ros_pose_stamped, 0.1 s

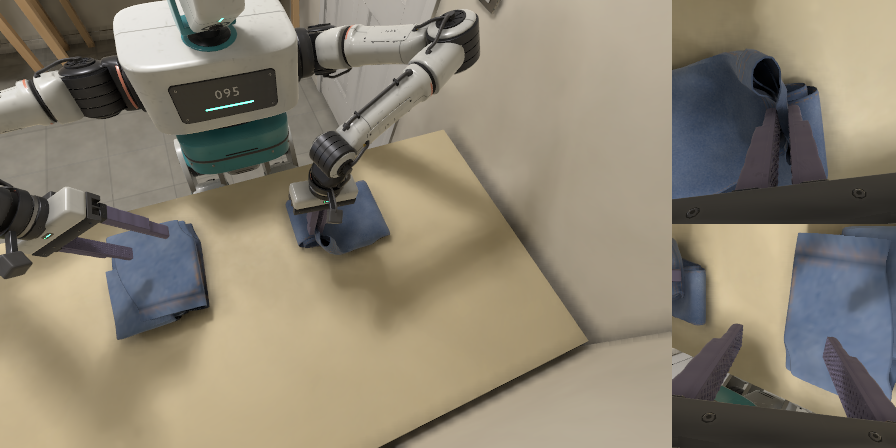R 358 -230 936, 0 50 -86, -4 -86 -50, 85. L 389 106 835, 0 -9 -100, -6 -99 9, 11. Base. Camera 704 -29 1521, -40 24 -89, 37 93 9
right_pose: {position: {x: 0.3583, y: -0.2298, z: 0.9356}, orientation: {x: -0.965, y: 0.022, z: 0.004, w: 0.260}}
right_gripper: {position: 0.0853}
left_pose: {position: {x: 0.3890, y: 0.1063, z: 0.8351}, orientation: {x: 0.999, y: -0.030, z: 0.003, w: 0.045}}
left_gripper: {position: 0.0105}
base: {forward: 0.0000, left: 0.0000, turn_left: 0.000}

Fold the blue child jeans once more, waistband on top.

right_pose: {position: {x: 0.3582, y: -0.2297, z: 0.9354}, orientation: {x: -0.965, y: 0.022, z: 0.004, w: 0.260}}
left_pose: {position: {x: 0.3890, y: 0.1064, z: 0.8351}, orientation: {x: 0.999, y: -0.030, z: 0.003, w: 0.046}}
left_gripper: {position: 0.0093}
base: {forward: -0.0001, left: 0.0000, turn_left: 0.000}
